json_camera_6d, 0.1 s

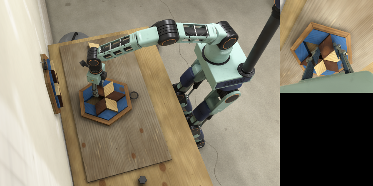R -221 -22 1682, -4 51 86, 32 -81 50, 54. Base. Camera 1509, 5 -51 -86
{"arm": {"position": [-0.221, -0.022, 1.682], "rotation": [-0.946, -0.297, 0.130, 0.321, -0.806, 0.497], "gripper": 0.054}, "base": [0.000, 0.000, 0.000]}

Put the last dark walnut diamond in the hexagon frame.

{"arm": {"position": [-0.221, -0.020, 1.684], "rotation": [-0.943, -0.304, 0.134, 0.329, -0.803, 0.496], "gripper": 0.064}, "base": [0.000, 0.000, 0.000]}
